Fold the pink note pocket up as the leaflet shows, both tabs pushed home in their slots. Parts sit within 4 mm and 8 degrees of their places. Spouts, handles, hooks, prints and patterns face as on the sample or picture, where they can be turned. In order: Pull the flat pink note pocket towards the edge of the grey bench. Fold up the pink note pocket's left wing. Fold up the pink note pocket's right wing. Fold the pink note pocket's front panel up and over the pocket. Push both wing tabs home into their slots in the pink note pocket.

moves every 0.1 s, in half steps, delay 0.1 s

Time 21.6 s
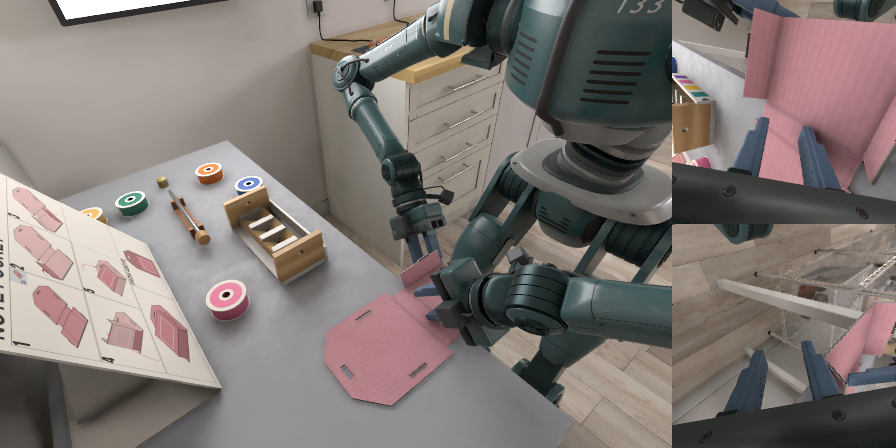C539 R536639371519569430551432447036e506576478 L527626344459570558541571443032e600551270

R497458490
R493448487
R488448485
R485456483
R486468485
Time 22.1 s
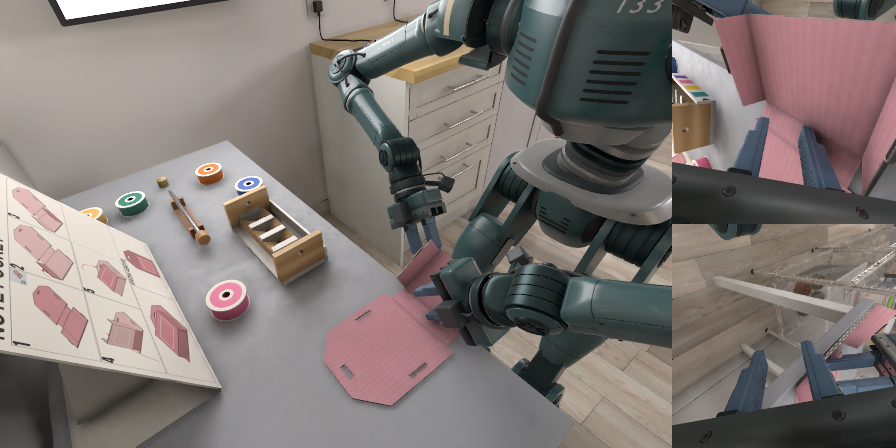C539 R534628369519569430551432447036e504573477 L527626344459570558541571443032e600551270

R496494493
R506518500
R514534507 L500512500
R517538508 L500508500
R512526505 L500498500
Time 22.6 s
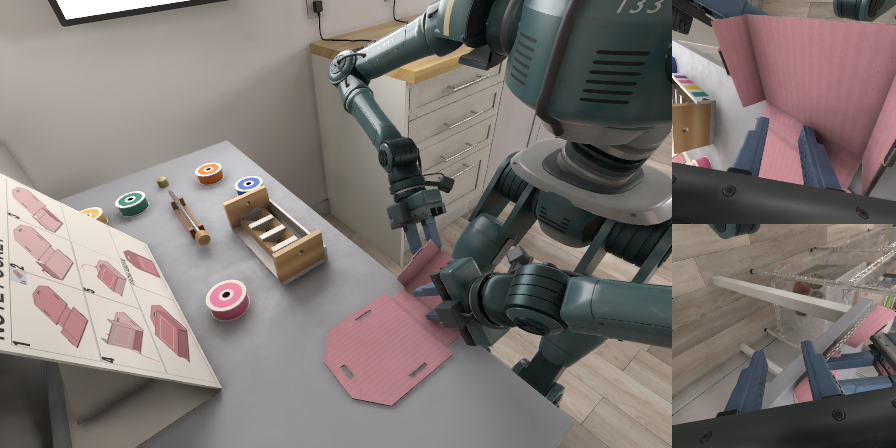C539 R535630369519569430551432447036e503573477 L527626344459570558541571443032e600551270

L497484497
L481472482502498501500
L461464463503496503500
L444468442505496503500
L433474433507496504500
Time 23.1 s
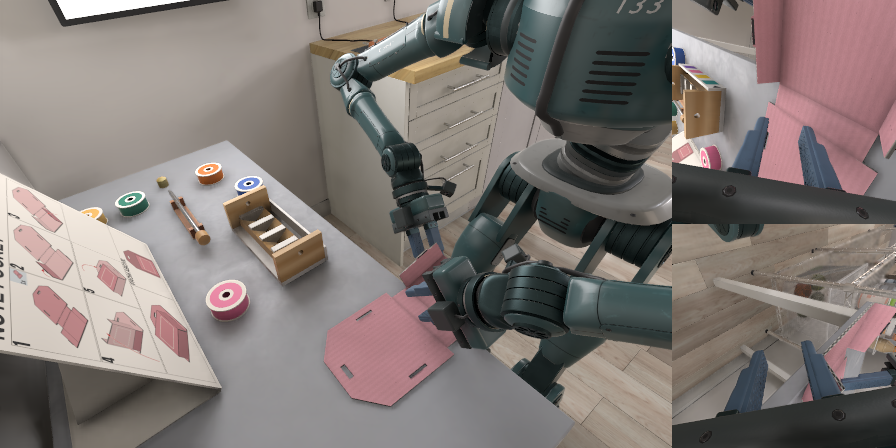C539 R536633370519569430551432447036e505575477 L521620339457569558541572444032e602550270

L433490435507496504500
L441500439506496507500
L447508446506496507500e484526510
L450512449505494505500e483526513
L458512459503496503500e481524513
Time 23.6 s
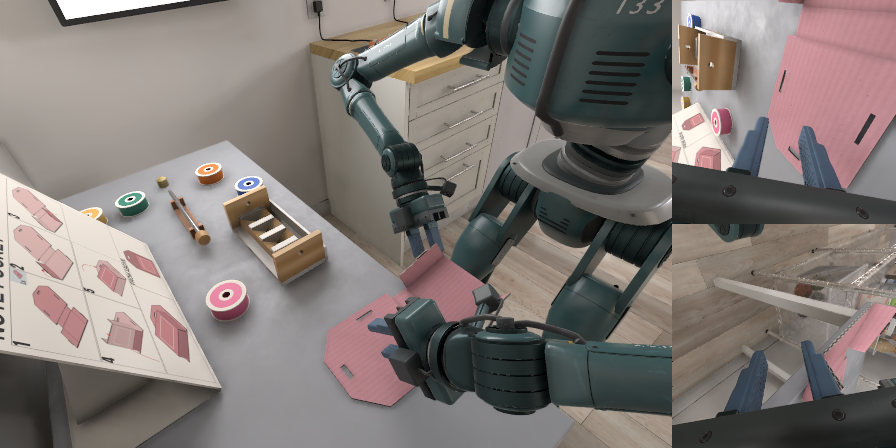C539 R536633370519569430551432447036e505575477 L505619323452563561540577451032e601558271

L469512469503498503500
L483508482
hold
hold
hold
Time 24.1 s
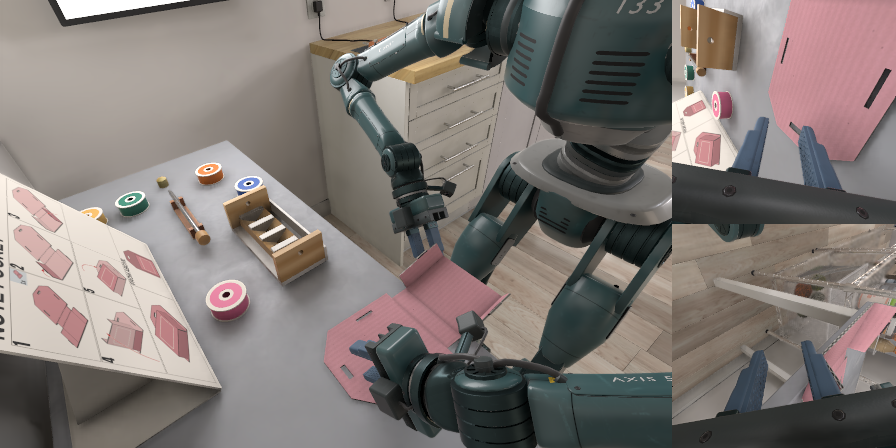C539 R536633370519569430551432447036e505575477 L500620318450561561539579453032e598562274

L500512500
R501500498500502500500 L500522500500502500500
R503500495 L500526500
R503498495500502500500 L498524501
R499488496 L500520500
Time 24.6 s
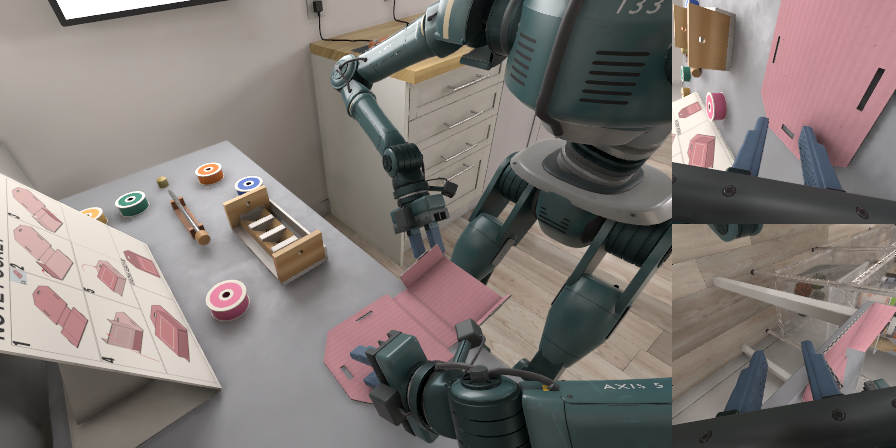C539 R536633369519569430550432447036e505575477 L500624317451561562539579452032e597565275

R493476496 L500518500
R485462491
R480454487
R475446482500498500500 L500516500
R469444477501498502500
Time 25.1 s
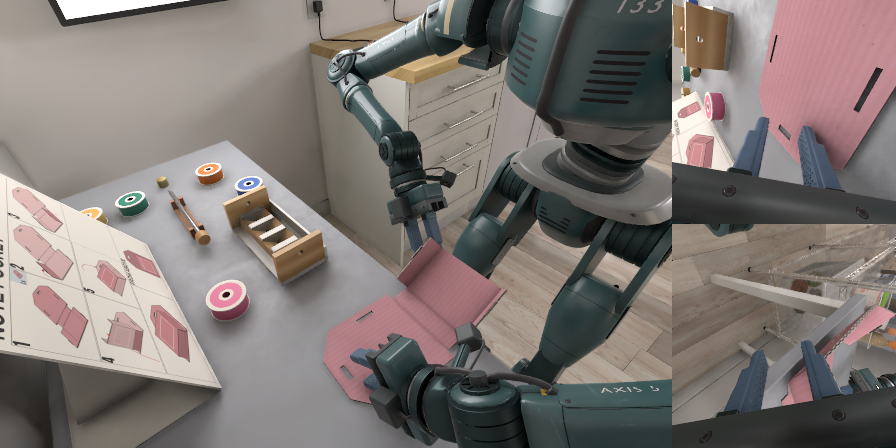C539 R534624367518569430550432446036e503572476 L500625317450561562538579453032e597566275

R464444472501498504500
R461446469501498504500e472468472
R455452464503498503500
R453460463503498505500
R451468461503498505500
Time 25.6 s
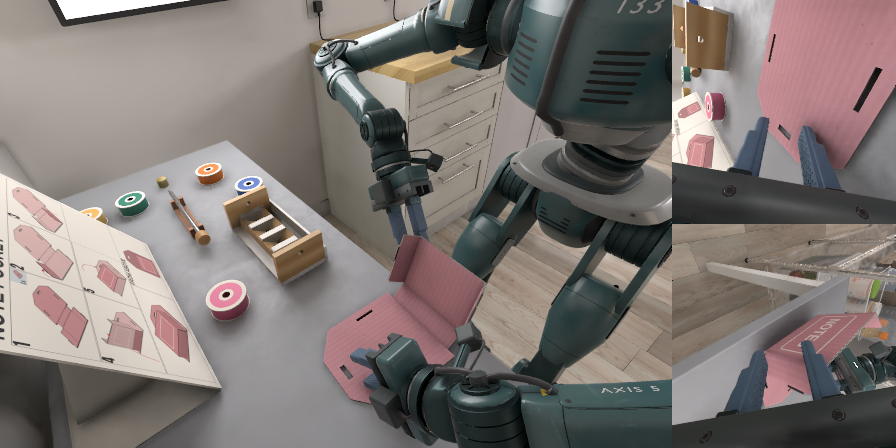C539 R524611360517571432553435446036e496565471 L500625317450561562538579453032e597566275

R449476464502498506500
R452486465502500506500
R456494468
R462498473502500501500
R468500479501500502500
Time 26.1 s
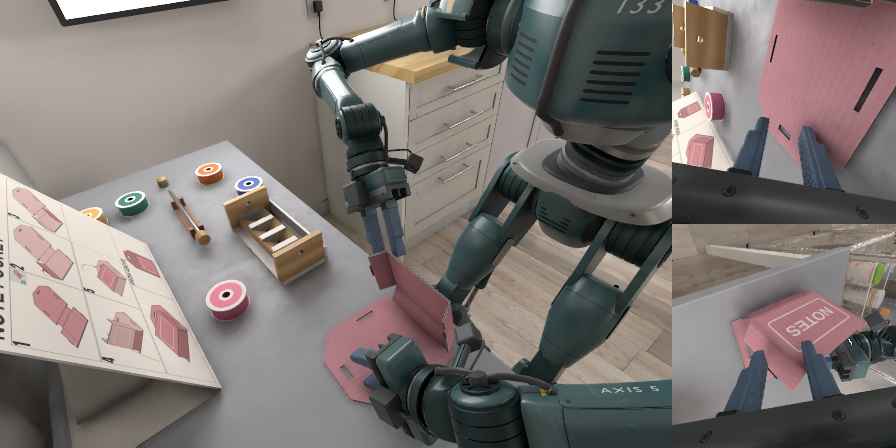C539 R512606351515573433557438446036e492562462 L500625317450561562538579453032e597566275

R482500488501502502500
hold
hold
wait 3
R496504499
hold
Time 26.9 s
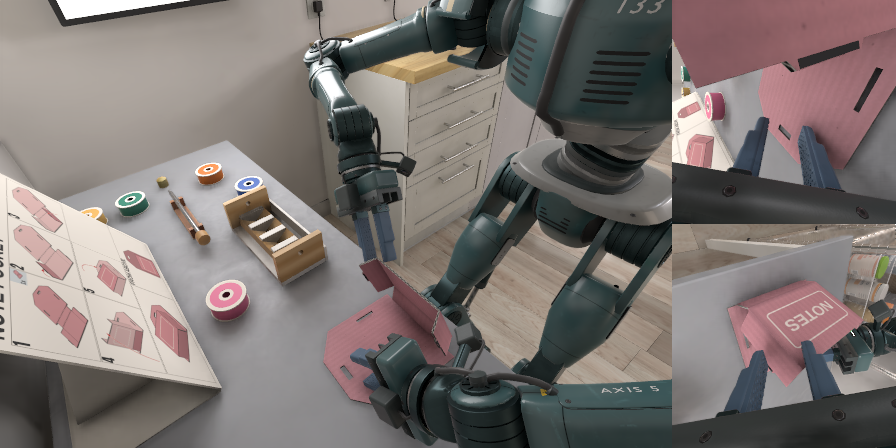C539 R509606349514573433557439445036e491562460 L500625317450561562538579453032e597566275

hold
hold
R497496497503500495500
R497490495506502490500
R492488492507502488500
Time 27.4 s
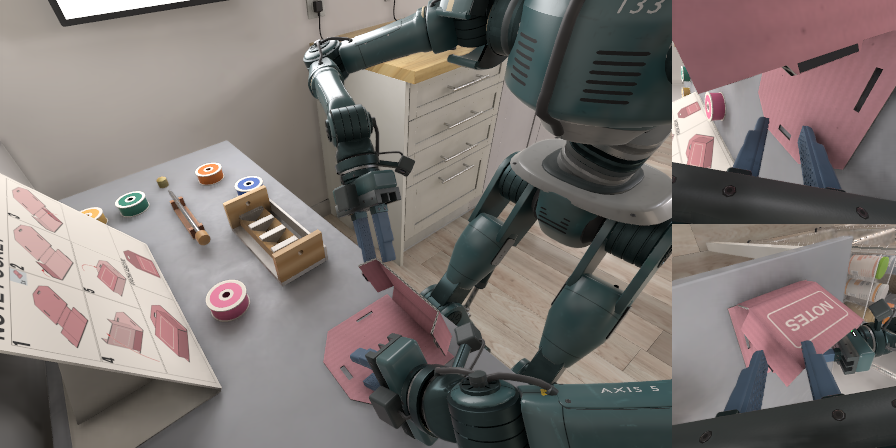C539 R509605349515574434555438444036e491561460 L500625317450561562538579453032e597566275

R489492490507502488500
R485498489509500485500
R482502488512500484500
R480510487514500482500
R478516485515500479500
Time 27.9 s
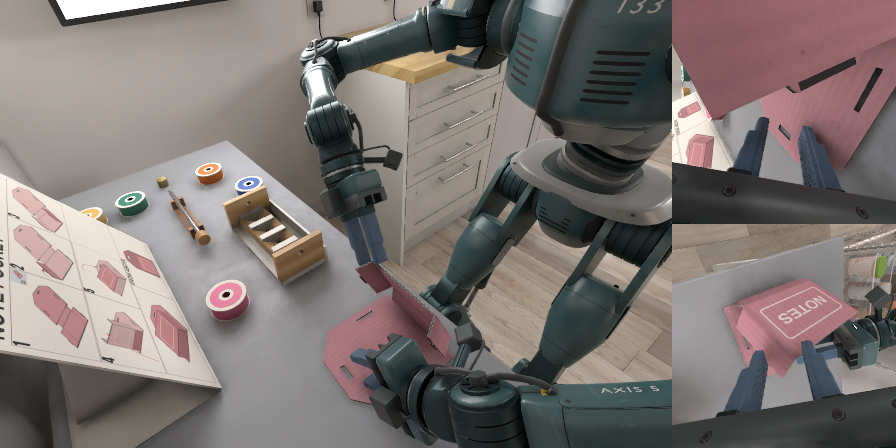C539 R506604347524576440547437438036e490560455 L500625317450561562538579453032e597566275

R475526484516500481500
R475530482516498483500
R477536483515496486500
R478538485513494488500
R482542486510492491500
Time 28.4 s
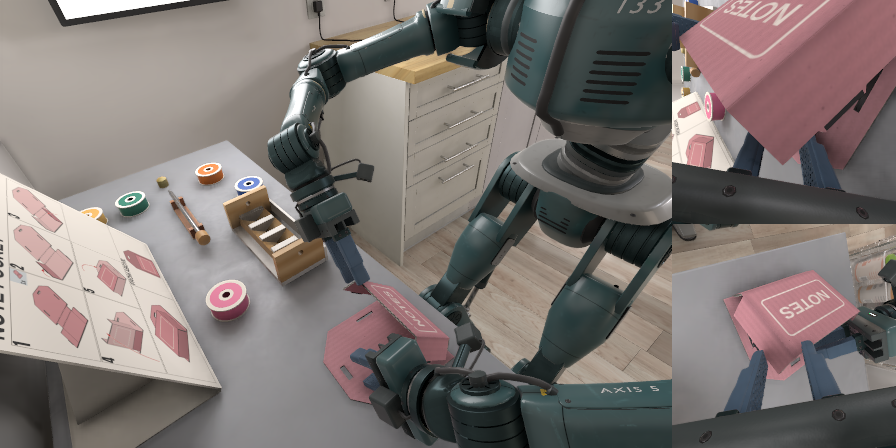C539 R499610342537578450538438431036e489562445 L500625317450561562538579453032e597566275

R484542488509492494500
R489538490507494496500
R494530491503496497500
R497520497502496499500
hold
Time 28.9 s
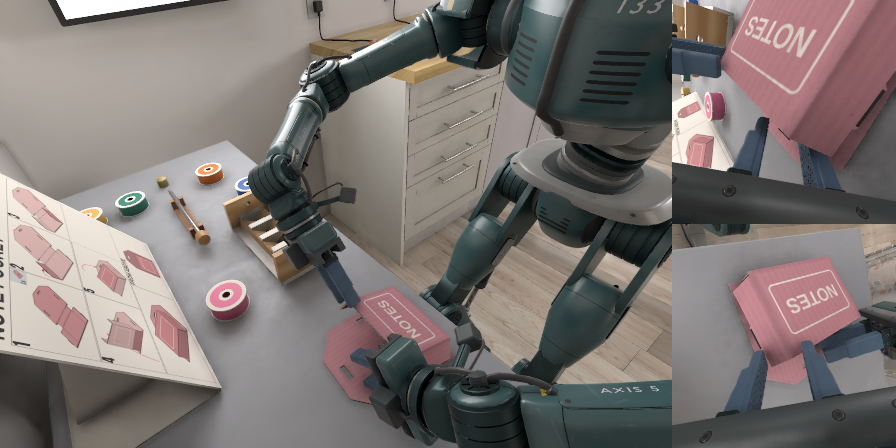C539 R496618340544579457538440430036e490566436 L500625317450561562538579453032e597566275

hold
hold
hold
R498510499502500499500
R496518499503500497500 L500514500498500499500
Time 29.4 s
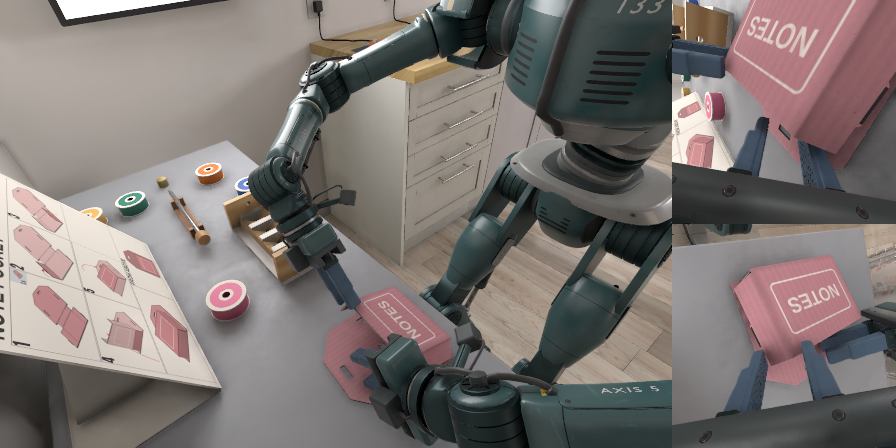C539 R496618340544579457539440430036e490566435 L500625317450561562538579453032e597566275

R495524497 L500510500
R496522499503502497500 L500506500
R498516499 L502494499495502497500
R498510499 L503482497493504496500
L507474488488504493500
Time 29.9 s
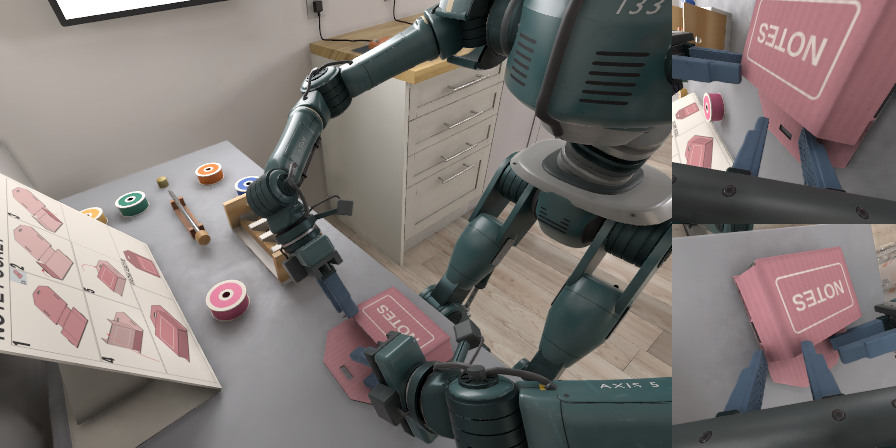C539 R495623340545579458537441428036e491568434 L500624317452563561539577450032e597565275

L515470479483502492500
L523472471477502492500
L529476468473502491500e506436484
L524484473472502489500
L516490483472502489500
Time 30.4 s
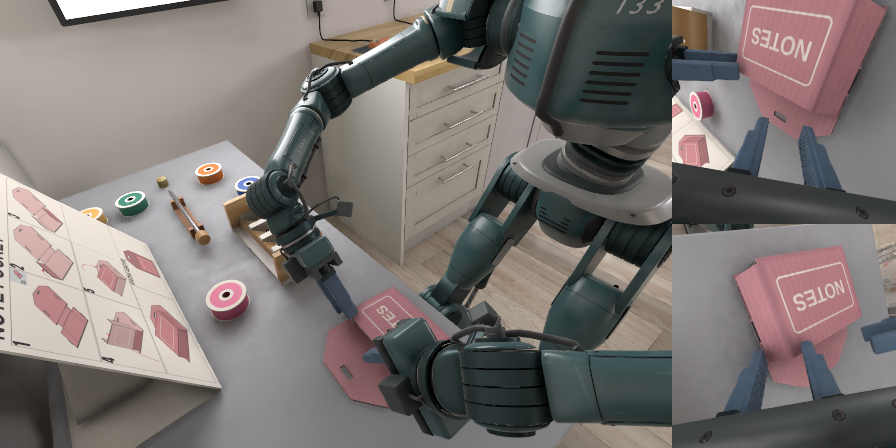C539 R495623339545579459537441428036e491568433 L505617311458577549543564436032e598552271

L516498498472502487500
L517504510472502487500
L522508519472502489500
L524508523473502491500
L523508523477502492500
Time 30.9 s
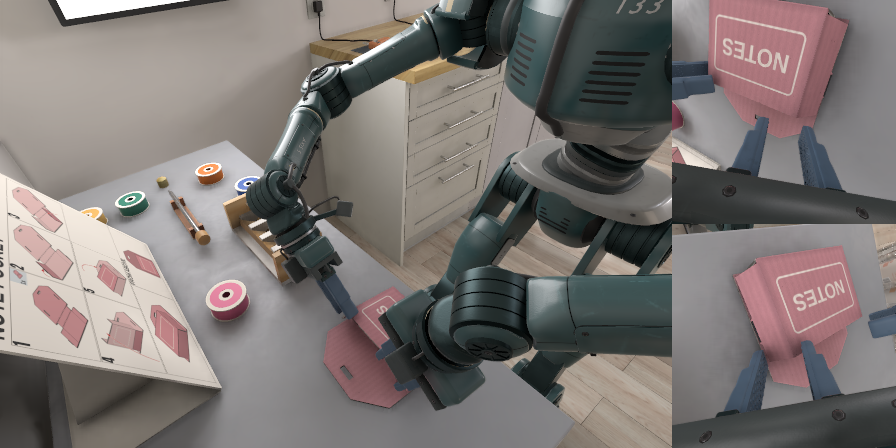C539 R495623339545579458537441428036e491568433 L510618312468591528547541422032e593540272

L519508518483502492500
L511506510
L503502503498500499500
hold
hold
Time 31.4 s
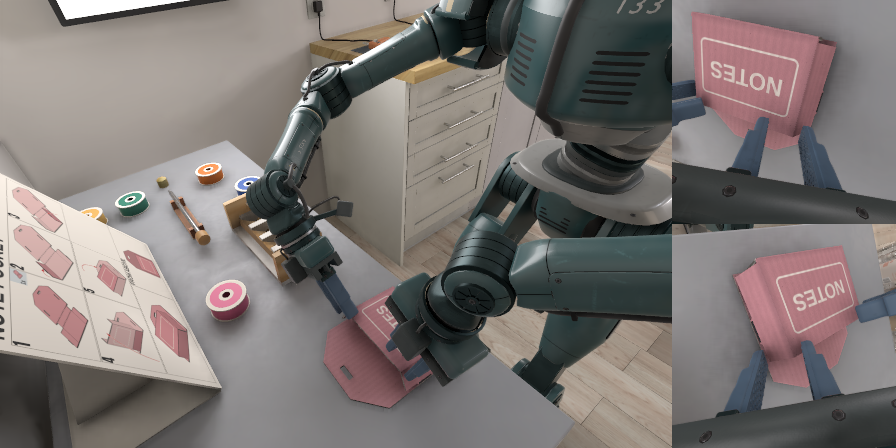C539 R495623339545579459537441428036e491568433 L513619315472594519548530418032e590536274

hold
hold
hold
R502500501
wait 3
L502506499
L502512499
R501498498 L502514499
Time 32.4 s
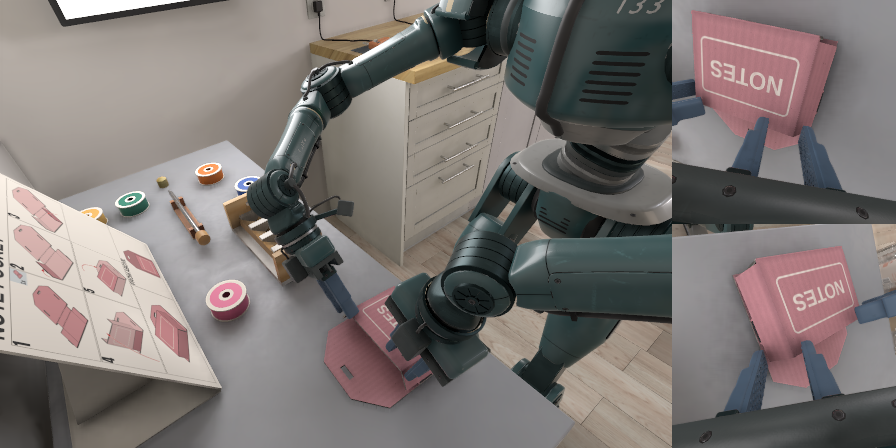C539 R495623340545579458537441428036e491568434 L513619315472594519548531418032e590536274

R505498495 L499512498
R508496492 L500508500504502501500
R508496490 L500504500509502504500
R508496490 L500504500513502509500
R508500492 L500504500516502512500
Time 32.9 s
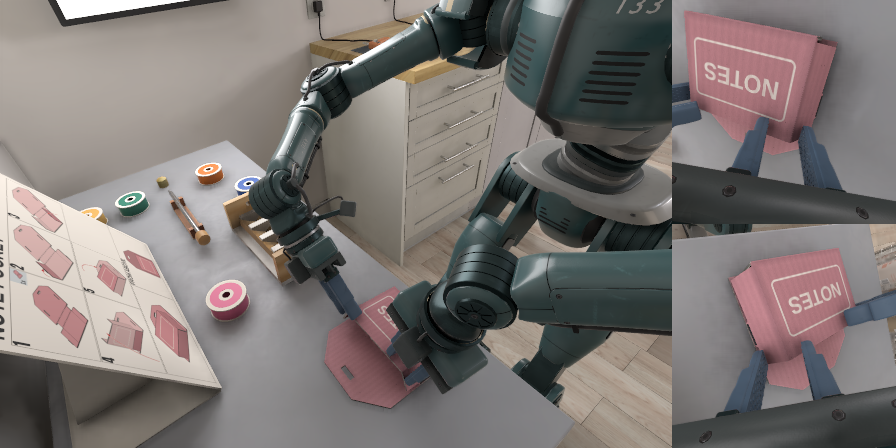C539 R496622338545579459537441428036e491568433 L513622315471593522547534418033e591538273

R506500492 L501506502520504513500
R504500493 L499506504524504514500
L499506504525504516500
L499504502525504516500
R502500499 L499504502522504513500
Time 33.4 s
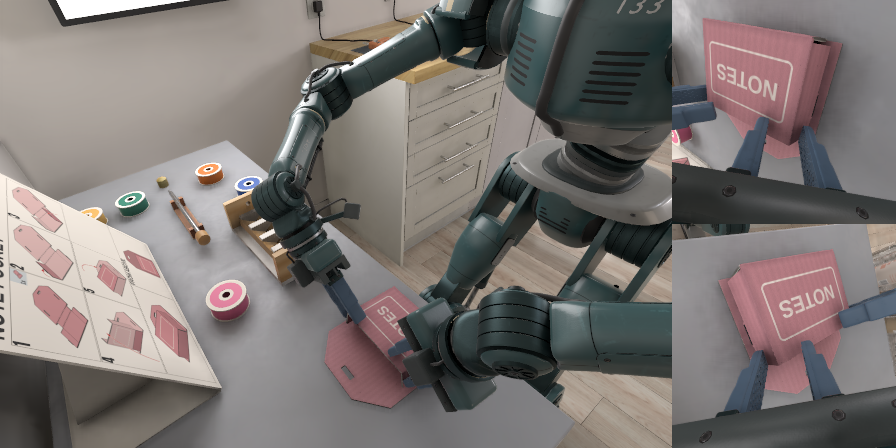C539 R498622337545579459537441428036e491568431 L513623316461583539539553425033e599546270

L499504502517504510500
L498502501510502508500
hold
L498500501500500500497
L499500502500500500496
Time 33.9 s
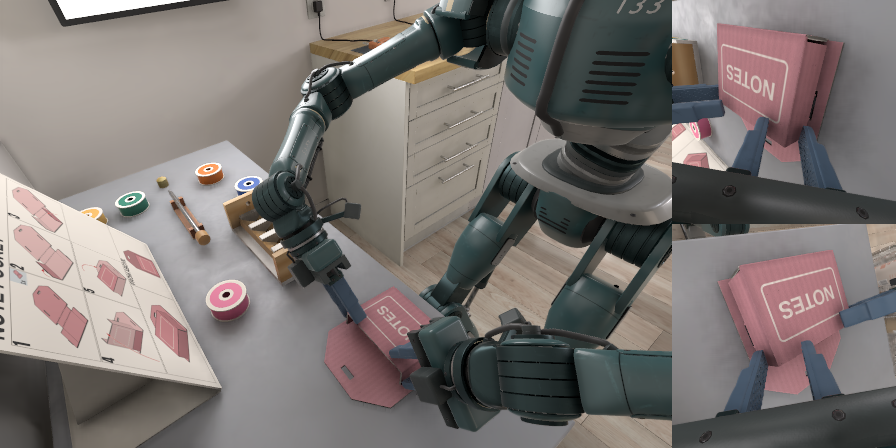C539 R498622337545579459537441428036e491568431 L513623316456574550533566432033e605554269

L499500502500500500490
L500502500500500500503
hold
hold
hold
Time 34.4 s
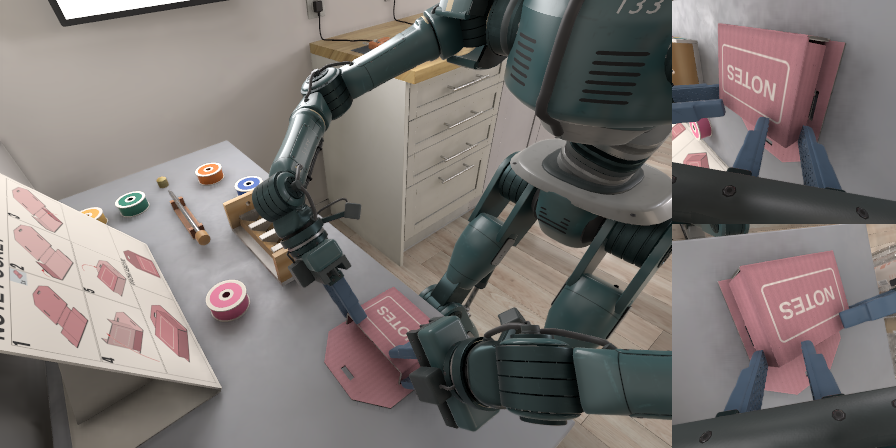C539 R498622337545579459537441428036e491568431 L513623316456574550533566432032e604554269

L501498502498500499500
R500498500 L500498500493500496500
R501498498 L500496500485502491500e476468502
R503498495 L500496500480502487500
R503500495 L500498500480500487500
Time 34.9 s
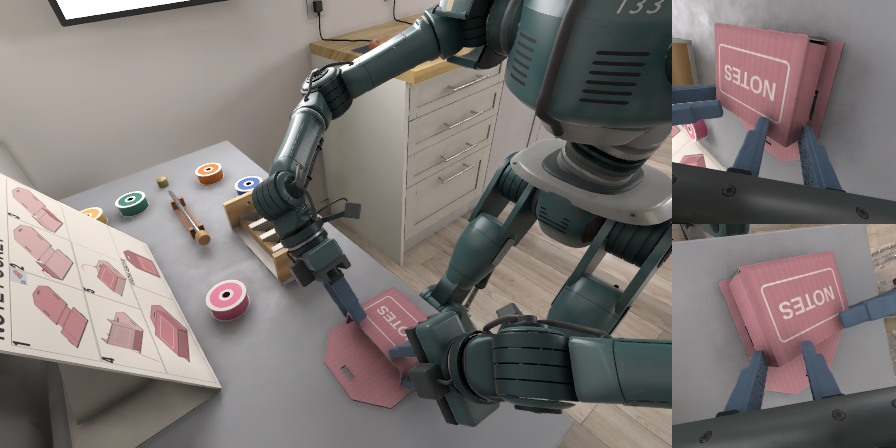C539 R498622336545579459537441428036e491568431 L513623316458578546535561429032e602550269

L500500500485498489500
R501502498 L502502499490500494500
R501504498 L500504500
L500506500499500498500
hold
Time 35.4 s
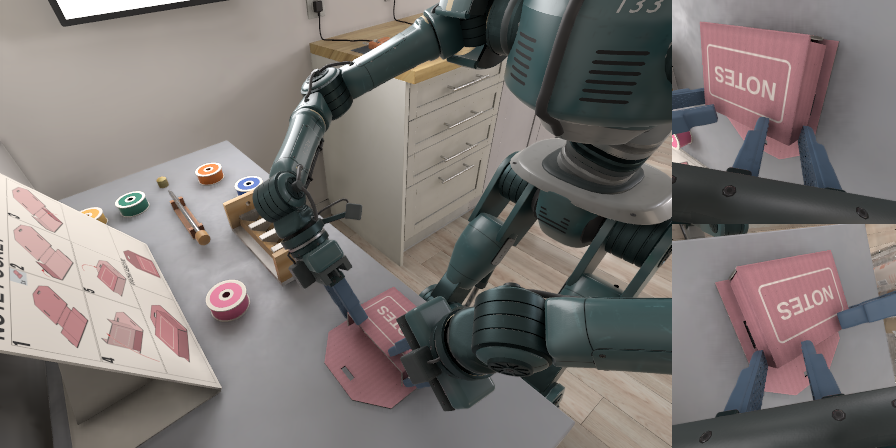C539 R498622336545579459537441428036e491568431 L513622315464586537539549422032e597544271

hold
hold
L500498500501500502500
R502498499 L501498502502500501500
L501500502505500505500
R500498500 L500502500508500506500
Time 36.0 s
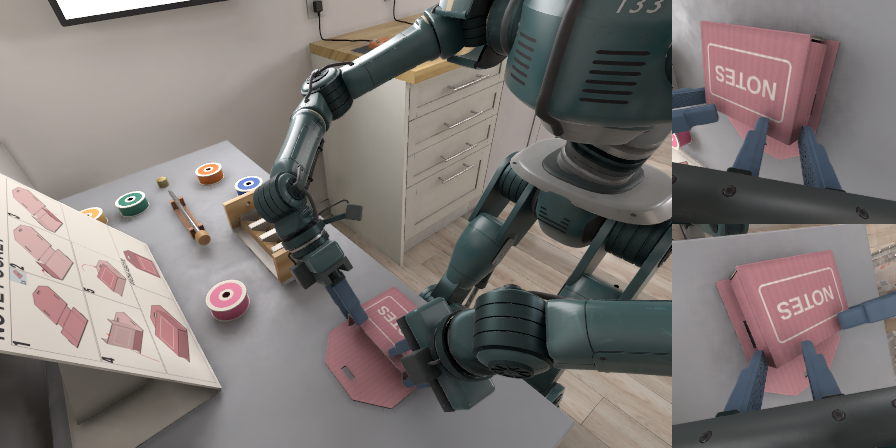C539 R499622336545579459537441428036e491568431 L513622316464585538539550423032e597545270

L500502500510500506500
L498502501507500504500
R500502500
R500504500 L498504501
hold
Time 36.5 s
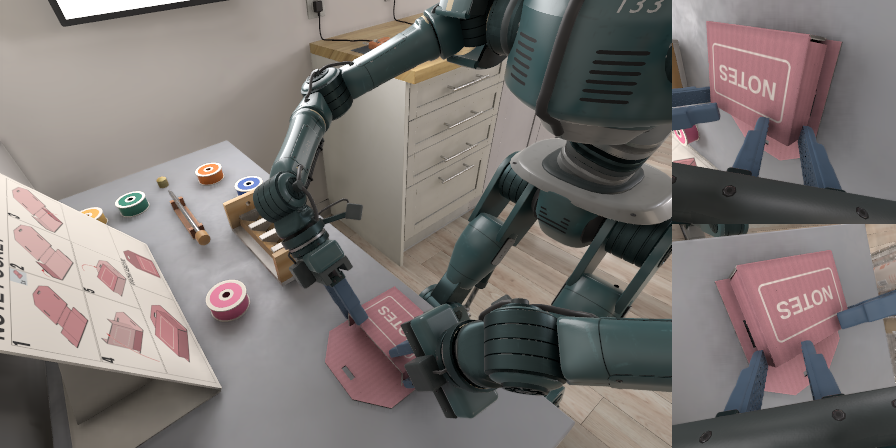C539 R498622336545579459537441428036e491568431 L513623315461582542537556426032e600548270

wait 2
L501500502
R499498498 L501498502502500501500
L498500501505500503500
L498500501505500503500
L498502501505500503500
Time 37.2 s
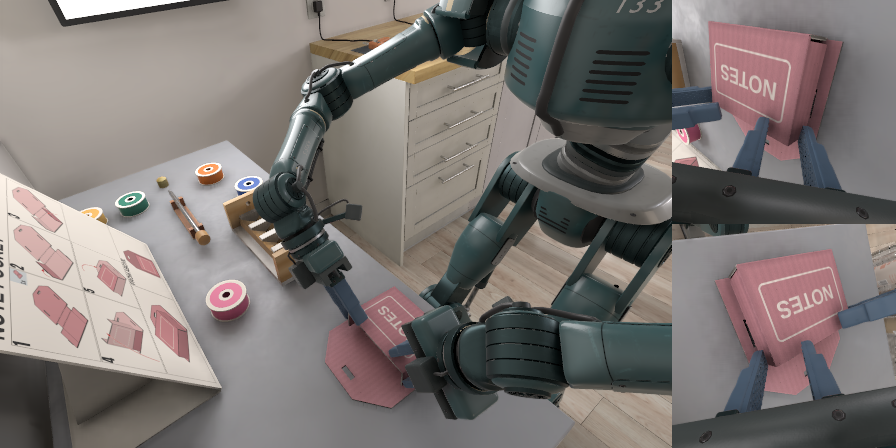C539 R498622336545579459537441428036e491568431 L513623316460581544536558427032e601548270

L501502502505500503500
R500502500 L500504500
R500504500
hold
L501502502
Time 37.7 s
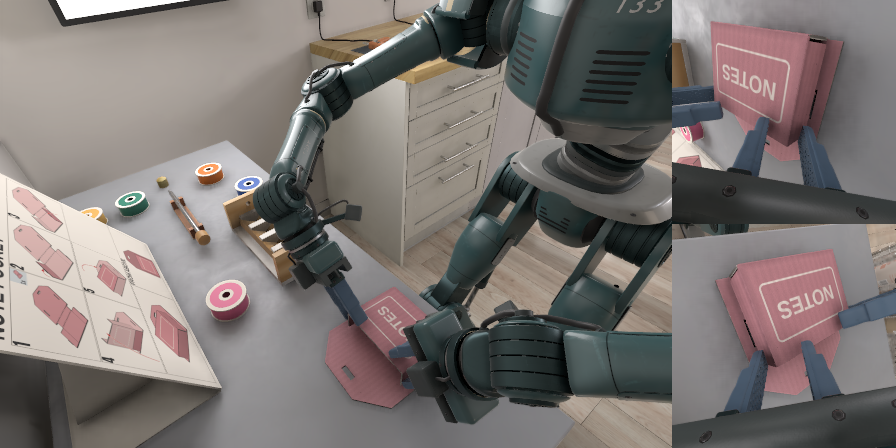C539 R498622336545579459537441428036e491568431 L513623316459579546536560428032e602550270

hold
hold
hold
R502504499 L498502501
R500506500 L498504501
R500508500 L498506501
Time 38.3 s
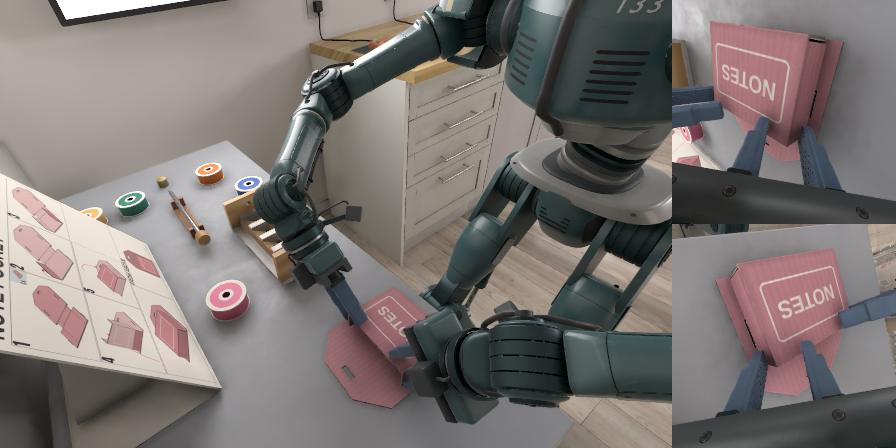C539 R498623336545579459537441428036e491568431 L513624316459579546536560428032e602550270

R500508500
R500510500 L501506502
R500510500 L501508502
R500510500
R500508500 L501506502
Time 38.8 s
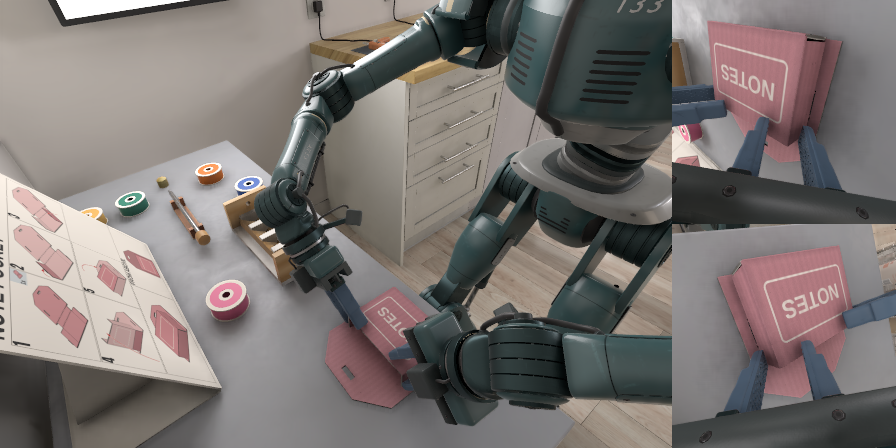C539 R498625336545579458537441428036e492569430 L513624316458579546536560429032e602551270

R500508500502500499497 L501506502
R500506500502500499509
R500508500502500499490
hold
hold
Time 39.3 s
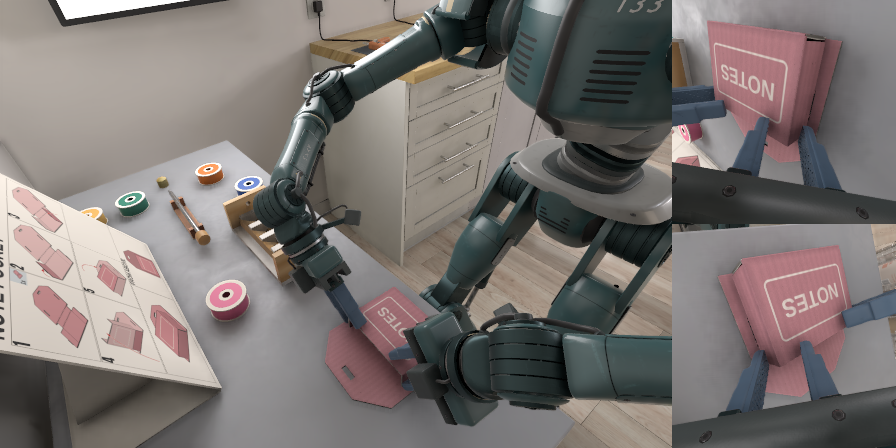C539 R498624336545579458537441429029e492569430 L513624316458579546536560429032e602551270

R506512498502500499508
hold
hold
hold
hold
R502496501500498500540 L502496499500502500540
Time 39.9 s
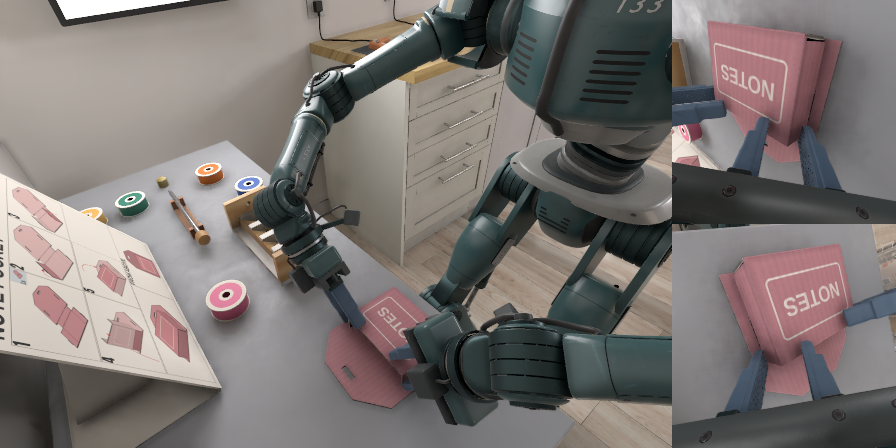C539 R498625336545579458537441428036e492569431 L513624316458579546536560429032e602551270

R501484504500498500540 L503484497500502500540
R496470507500500500540 L504470493498500501540e507474494
R494460510500500500540e489474513 L505460488498500501540
R492454519502500499540 L511454485500500500540
R493448522500500500538 L513450480500500500540
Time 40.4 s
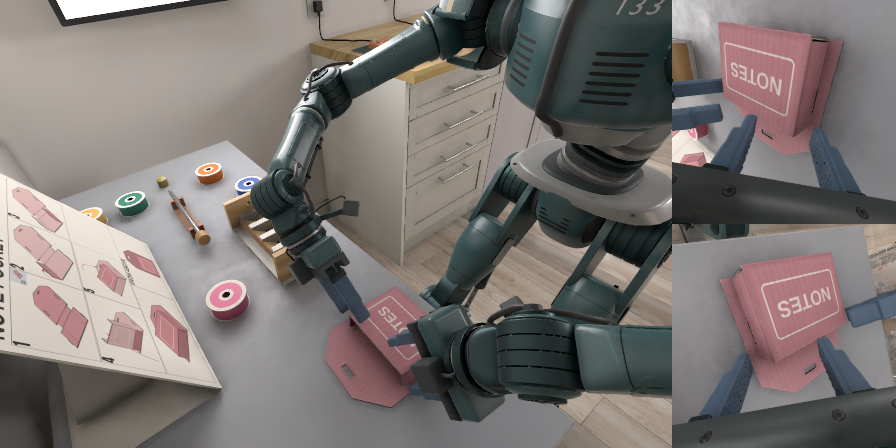C539 R498620338546579458537441429072e490567432 L514619314458579545535560428060e604547269

R495444528500500500500 L515446478500500500540
R494442531 L515442478500500500532
R494444533 L517444477
R497448530 L517448477
R497456528 L513456480
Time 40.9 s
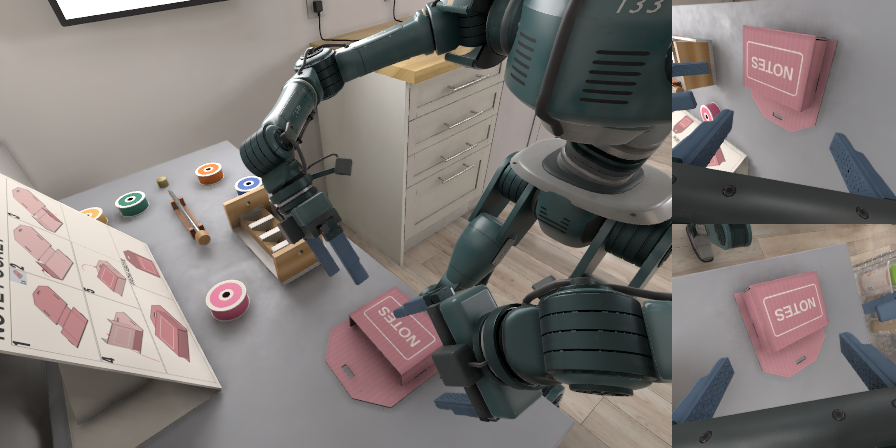C539 R496606345545579459537441428110e488560440 L518605309458579545535560428105e611541267

R497466521 L511466485
R499482513 L504482491
L501494496
hold
hold
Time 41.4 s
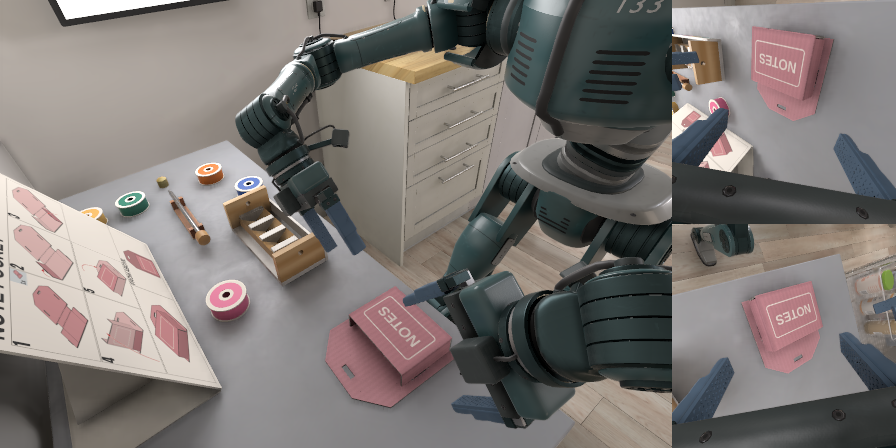C539 R496598349545579459537441428110e487557445 L520597305458579545535560428110e615539266

hold
hold
hold
hold
hold
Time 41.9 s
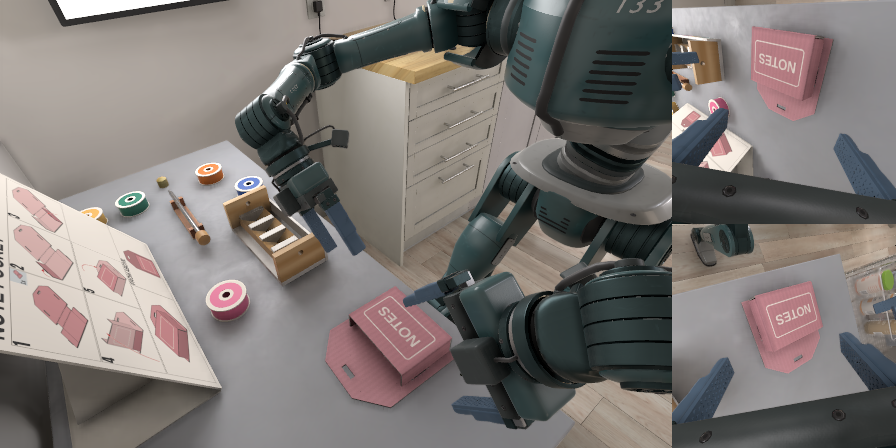C539 R496598349546579459537441428110e487557445 L520598305458579546535560428110e615539266

hold
hold
hold
hold
hold
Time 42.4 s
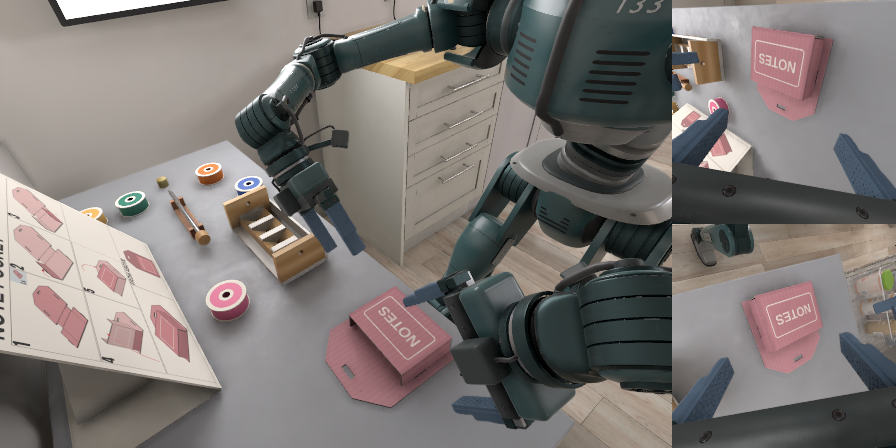C539 R496598349546579459537441428110e487557445 L520598305458579546535560428110e615539266

done
